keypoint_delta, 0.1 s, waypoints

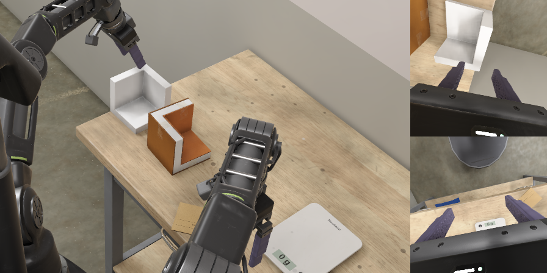R 151 1030 797, 0 100 0, -64 0 77, 110. L -89 1142 1479, 32 91 28, -66 0 76, 60. Camera 1310, 6 69 72, 100 -9 0

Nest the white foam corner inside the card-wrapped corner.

R500500500500500501500500501 L500500500
